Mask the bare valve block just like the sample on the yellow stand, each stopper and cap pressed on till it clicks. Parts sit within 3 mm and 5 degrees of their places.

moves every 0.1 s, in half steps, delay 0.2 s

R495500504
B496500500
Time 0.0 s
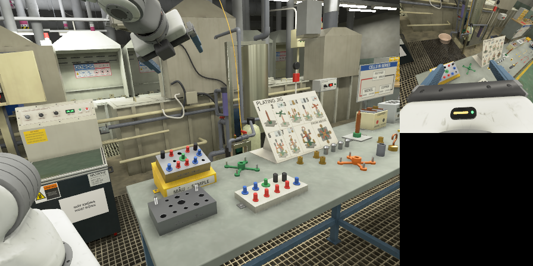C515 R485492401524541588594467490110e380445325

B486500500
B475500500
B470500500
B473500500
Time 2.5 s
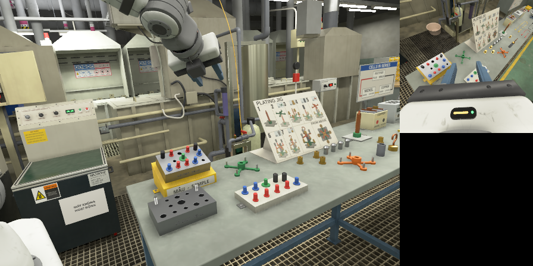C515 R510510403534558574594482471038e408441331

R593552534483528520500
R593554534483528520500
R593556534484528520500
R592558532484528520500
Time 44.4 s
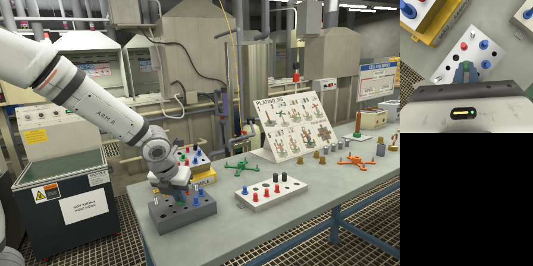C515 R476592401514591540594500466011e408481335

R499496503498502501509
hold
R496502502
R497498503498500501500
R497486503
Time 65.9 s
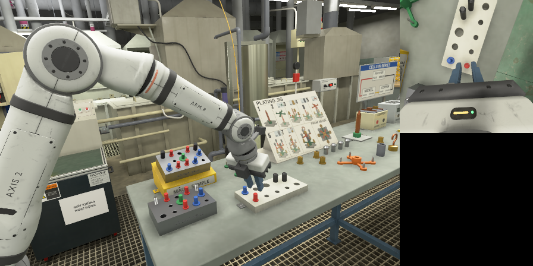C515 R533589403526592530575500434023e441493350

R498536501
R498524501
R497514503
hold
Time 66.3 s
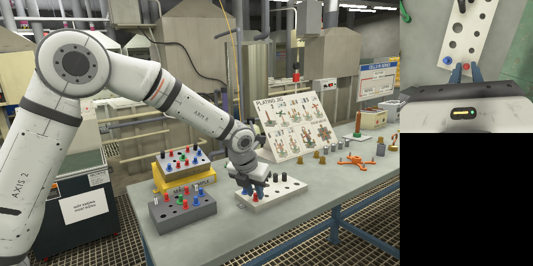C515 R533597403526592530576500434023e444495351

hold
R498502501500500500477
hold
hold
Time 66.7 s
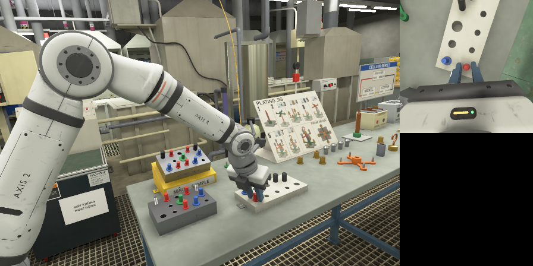C515 R533598403526592530575500434023e444495351

hold
hold
hold
R499500503
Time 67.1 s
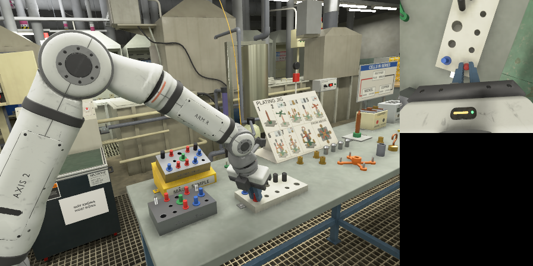C515 R533598403526592530576501434011e444495351

R497490503
R497476503
R497452503
R494432501
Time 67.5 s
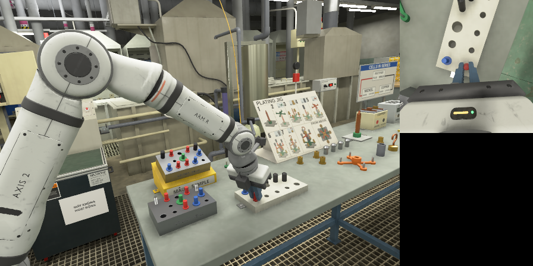C515 R533596403526592530576500435011e443494351

R474422496
R450428491498498501500
R420450486498492501500
R401474481498488501500
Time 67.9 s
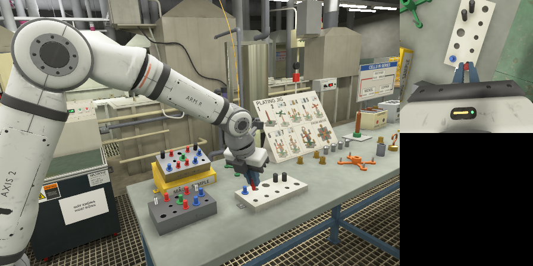C515 R529581402526592530576500435011e435489347

R390494477500486500500
R389500475500484500500
R390502477498482501500
R390500477499482503500
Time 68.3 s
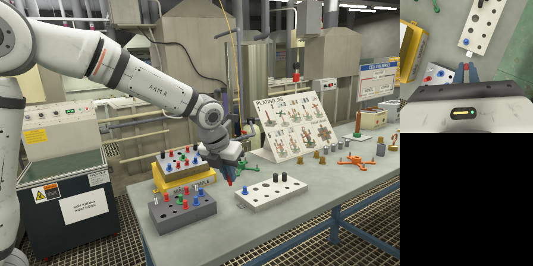C515 R509577397523591533582500442011e419483339

R388500478499484503500
R388502478499484503500
R396508479498488501500
R408514483496492502500
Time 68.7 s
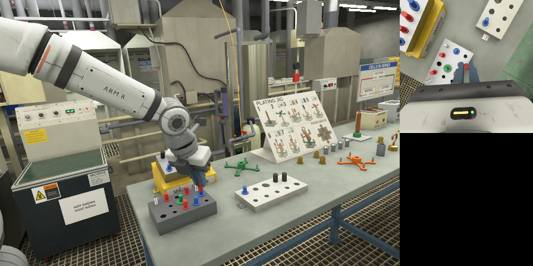C515 R487577392519591536588500452011e403480329

R434522489
R460526498
R483522501
hold
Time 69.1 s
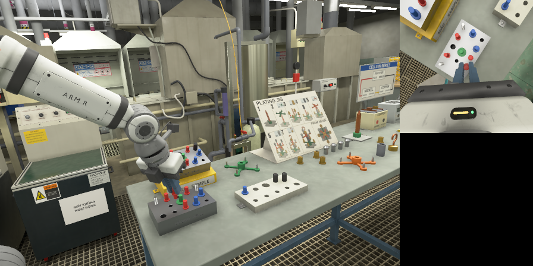C515 R473580389518592536589500455011e395480323

R497504503500500500500
hold
hold
hold
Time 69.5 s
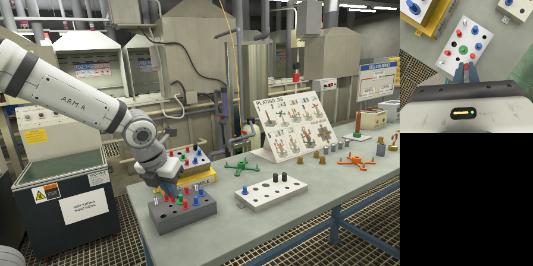C515 R473581389517592536590500456011e395480323

hold
R498512505
R498522505
R498530505
R498532505
R495528504
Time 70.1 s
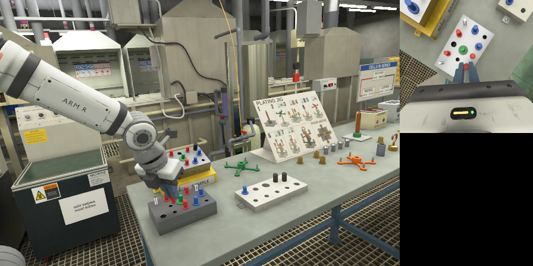C515 R473584389517592536590501456011e397480325

R495524504
R497520503
R497520503
R497514503
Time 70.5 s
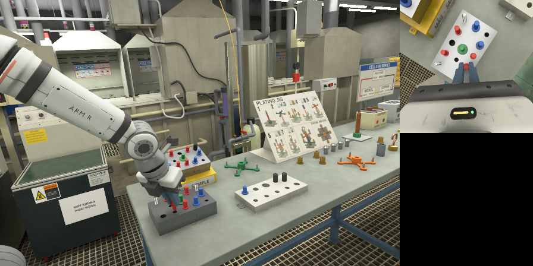C515 R473588389517592536590501456011e399480327

hold
hold
R498502505
hold
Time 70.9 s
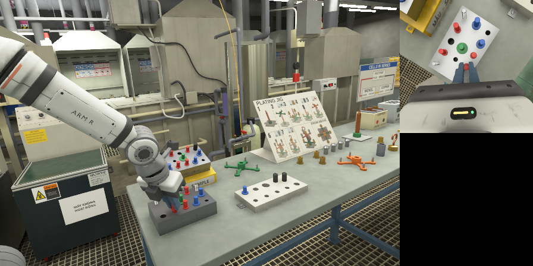C515 R473590389517592536590501456011e400480327

R498508505
R498518505
R499528507
R499530509
R499530509
R500530511
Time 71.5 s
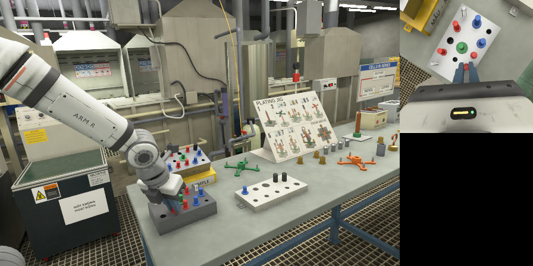C515 R473592389518591537590500456011e402480329

R499520509
R498504505
R497496503
R497494503
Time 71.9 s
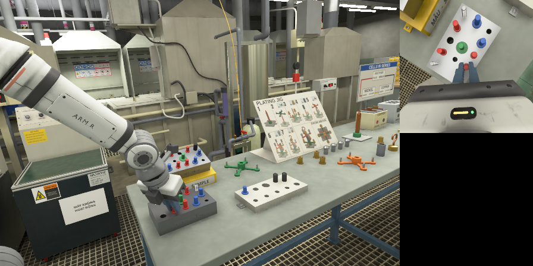C515 R473593389518591537590501456011e401480328

hold
hold
R497494503498500501510
R497494503498500501509
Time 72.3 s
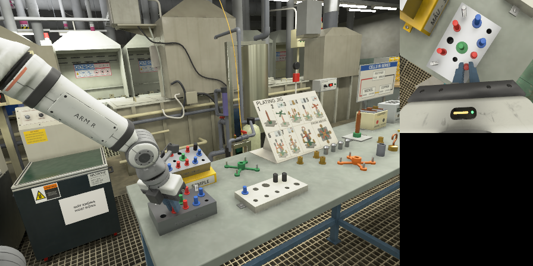C515 R473593389517592536590500456011e401480328

hold
hold
R497498503
R497486503
